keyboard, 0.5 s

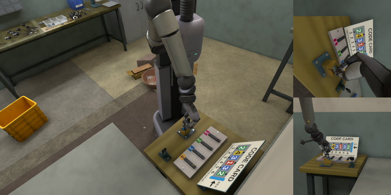R 100 635 452, -44 88 -16, 63 17 -76, 0, tips 12 31 105, 13 48 105, 5 37 59, -8 35 52. Base. Camera 695, -8 70 71, 99 11 0

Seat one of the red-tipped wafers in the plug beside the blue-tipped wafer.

> z8 thumb 0 -5 0 index -1 7 0 middle 0 0 2 ring 0 -1 1
